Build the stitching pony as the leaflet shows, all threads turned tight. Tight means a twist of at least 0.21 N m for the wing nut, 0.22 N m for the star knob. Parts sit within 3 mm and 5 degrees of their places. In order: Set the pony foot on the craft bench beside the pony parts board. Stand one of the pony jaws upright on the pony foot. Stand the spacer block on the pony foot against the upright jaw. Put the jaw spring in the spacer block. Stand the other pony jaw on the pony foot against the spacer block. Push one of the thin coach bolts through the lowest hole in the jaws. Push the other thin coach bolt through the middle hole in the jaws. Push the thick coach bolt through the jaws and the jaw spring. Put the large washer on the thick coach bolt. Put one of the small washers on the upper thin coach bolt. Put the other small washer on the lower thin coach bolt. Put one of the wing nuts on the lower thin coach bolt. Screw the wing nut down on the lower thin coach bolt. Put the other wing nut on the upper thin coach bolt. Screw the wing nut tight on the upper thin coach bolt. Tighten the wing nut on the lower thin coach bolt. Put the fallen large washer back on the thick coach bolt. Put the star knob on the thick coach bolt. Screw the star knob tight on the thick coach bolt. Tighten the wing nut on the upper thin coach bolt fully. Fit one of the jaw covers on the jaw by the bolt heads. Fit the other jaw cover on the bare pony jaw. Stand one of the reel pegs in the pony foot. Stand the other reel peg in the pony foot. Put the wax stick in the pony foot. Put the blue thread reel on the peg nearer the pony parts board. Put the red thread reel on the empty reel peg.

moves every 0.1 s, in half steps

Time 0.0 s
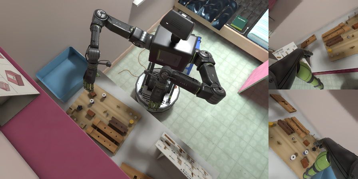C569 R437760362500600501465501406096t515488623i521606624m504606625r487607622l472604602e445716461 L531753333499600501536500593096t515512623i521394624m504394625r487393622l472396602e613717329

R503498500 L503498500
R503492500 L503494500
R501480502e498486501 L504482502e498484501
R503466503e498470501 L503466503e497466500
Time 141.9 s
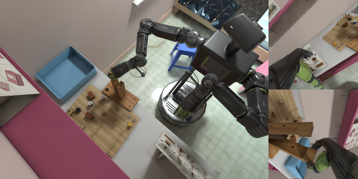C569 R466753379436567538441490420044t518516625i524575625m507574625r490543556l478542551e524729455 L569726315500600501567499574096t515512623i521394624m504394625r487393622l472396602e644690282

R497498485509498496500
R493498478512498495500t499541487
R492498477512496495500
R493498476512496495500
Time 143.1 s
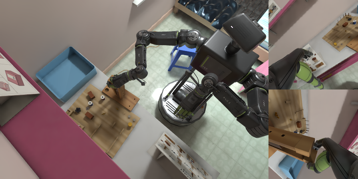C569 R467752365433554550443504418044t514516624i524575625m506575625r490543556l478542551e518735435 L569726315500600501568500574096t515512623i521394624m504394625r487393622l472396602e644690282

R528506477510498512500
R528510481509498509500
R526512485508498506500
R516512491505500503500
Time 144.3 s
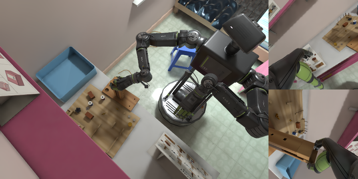C569 R471751362429550550444503418044t514516624i525575625m506574625r490543556l478542551e518735432 L569726315500600501568499574096t515512623i521394624m504394625r487393622l472396602e644690282

R491490529485500494500
R491492529485502494500
R489494528488502493500
R490494524488500493500
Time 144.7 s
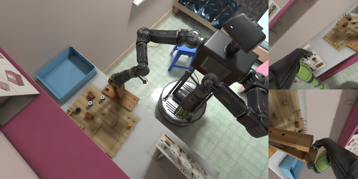C569 R468751368432558546443498418044t514516624i525575625m506574625r490543556l478542551e519734440 L569726315500600501568499574096t515512623i521394624m504394625r487393622l472396602e644690282

R495494513492500498500
hold
R504496500
hold
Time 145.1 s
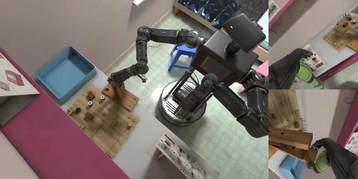C569 R468751369433559544443496418044t514516624i525575625m506574625r490543556l478542551e520733442 L569726315500600501567499574096t515512623i521394624m504394625r487393622l472396602e644690282

hold
R510498498502500501500
R516500495504500500500
R516500495504500500500
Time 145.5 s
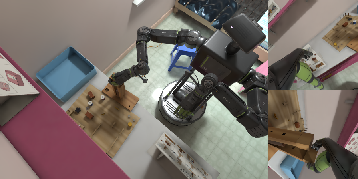C569 R469751369433558545443498418044t514516624i525575625m506574625r490543556l478542551e519733442 L569726315500600501567499574096t515512623i521394624m504394625r487393622l472396602e644690282

R514498496504498502500
hold
R505498498t506541487i497479495
hold
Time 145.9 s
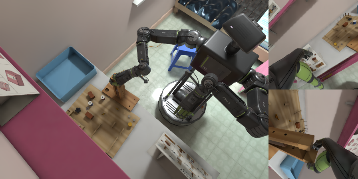C569 R470752368432557545444498417044t515516625i524575625m506574625r490543556l478542551e519734441 L569726315500600501568499574096t515512623i521394624m504394625r487393622l472396602e644690282

hold
R504498500
R506500501502502501500
R505500503
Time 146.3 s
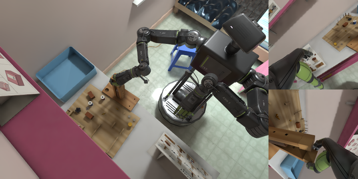C569 R471752369432557546443499418044t516516625i524575625m505574625r490543556l478542551e519734441 L569726315500600501568499574096t515512623i521394624m504394625r487393622l472396602e644690282

R505498503501500498500
R504498505
R504498502503500499500
R504498502
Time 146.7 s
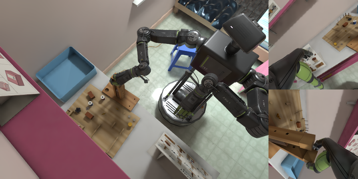C569 R471752369432557547443500418044t517516625i524575625m505574625r490543556l478542551e519734441 L569726315500600501567499574096t515512623i521394624m504394625r487393622l472396602e644690282

hold
R502498501502498501500t502541486i498478494m500483494
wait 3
Rt501535491i498481496m501486496
Rt500530493i498484497m501488497
Rt499526494i499486497m501490497
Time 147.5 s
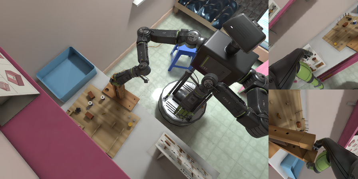C569 R471752369432556547444500417045t517515625i524576625m506574625r490543556l478542551e519734441 L569726315500600501568499574096t515512623i521394624m504394625r487393622l472396602e644690282

Rt499524495i499487497m500491497
Rt498522496m500491498
Rt498521496i499488498m500492498
Rt498520496i499489498m500493498
hold
Rt498519497
R505496498503498499500i499489498
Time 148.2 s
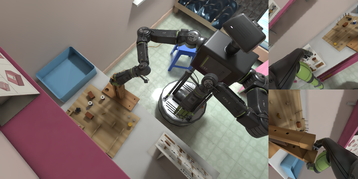C569 R471752369432556547444500417045t516515625i524576625m506574625r490543556l478542551e519734441 L569726315500600501568499574096t515512623i521394624m504394625r487393622l472396602e644690282

R505496498503496499500t497518497
R504496497503498499500
R504496500504498497500
hold
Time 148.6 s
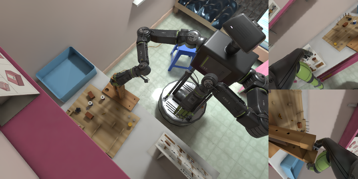C569 R471752369431556546446503416045t515515625i524575625m506574625r490543556l478542551e519734441 L569726315500600501568499574096t515512623i521394624m504394625r487393622l472396602e644690282

R505496503503500499500
R505496503504500500500
hold
R504498502i499490499m500494499
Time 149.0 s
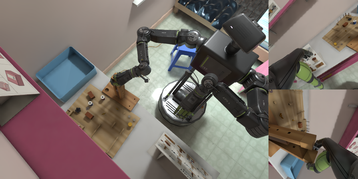C569 R471752369431555547446504416045t516515625i523576625m506574625r490543556l478542551e519733441 L569726315500600501567499574096t515512623i521394624m504394625r487393622l472396602e644690282

hold
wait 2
Ri500489498
R503498499503500499500
R505500498504500500500
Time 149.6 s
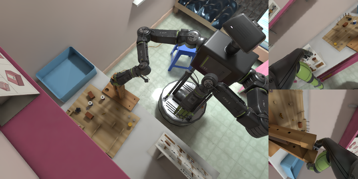C569 R471752369431555547446504416046t516515625i523576625m506575625r490543556l478542551e519733441 L569726315500600501567499574096t515512623i521394624m504394625r487393622l472396602e644690282

R509502496
R510502494505500503500
R511504492
R510506490506500501500
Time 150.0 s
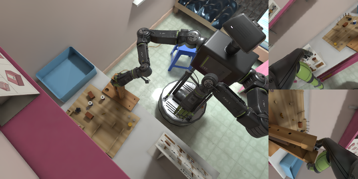C569 R472752368430553548445504416046t515515624i523576625m506575625r490543556l478542551e519734439 L569726315500600501568499574096t515512623i521394624m504394625r487393622l472396602e644690282

R509506487509500500500
R508508484511500501500
R508510486509500500500
R505504491
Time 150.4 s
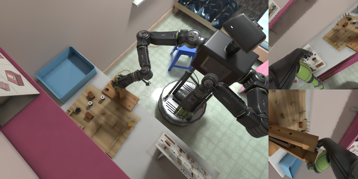C569 R473753365430550551445507417046t515515624i523576625m506575625r490543556l478542551e518735435 L569726315500600501568499574096t515512623i521394624m504394625r487393622l472396602e644690282

R506504494504498500500
R506504497
hold
R505504496
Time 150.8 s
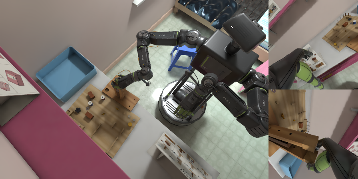C569 R473753365429550551445507417046t514515624i523576625m506575625r490543556l478542551e518736435 L569726315500600501568499574096t515512623i521394624m504394625r487393622l472396602e644690282

R500502496506498497500
R498500495
R498502492506498497500
R499502488508500498500
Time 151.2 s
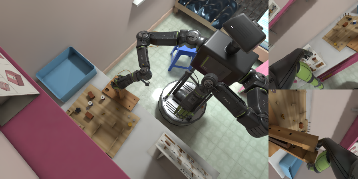C569 R472753364430550551446509416046t514515624i523576625m506575625r490543556l478542551e518735434 L569726315500600501567499574096t515512623i521394624m504394625r487393622l472396602e644690282

R504504488509502500500
R510506490508500502500
R515508490507498504500
R516510488509496505500
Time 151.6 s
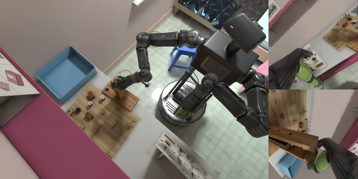C569 R472753363430548553444510418046t514515624i523576625m506575626r490543556l478542551e518736431 L569726315500600501568499574096t515512623i521394624m504394625r487393622l472396602e644690282

R515510490
hold
hold
hold
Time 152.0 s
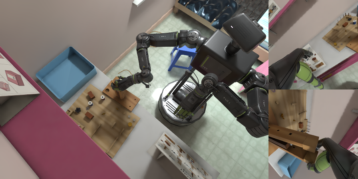C569 R473753362429547553445510417046t514515624i522576625m506575626r490543556l478542551e518736431 L569726315500600501568499574096t515512623i521394624m504394625r487393622l472396602e644690282

R511508492506498497500
R514504491
R506502497505496496500
R496500503503496495500e499490511
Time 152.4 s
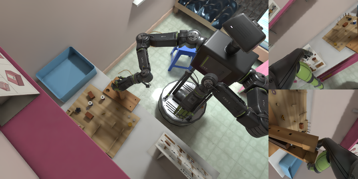C569 R473753362431550552445511417046t514515624i523576625m506575626r490543556l478542551e518736430 L569726315500600501567499574096t515512623i521394624m504394625r487393622l472396602e644690282

R491500509501498494500
R490498510501498494500
R494498508
R500496504501500498500
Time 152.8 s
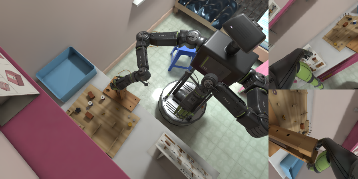C569 R471754363432553551446512416046t515515624i524576625m506575626r490543556l478542551e518734433 L569726315500600501567499574096t515512623i521394624m504394625r487393622l472396602e644690282

R504494502500500500500
hold
hold
R503496499503500499500
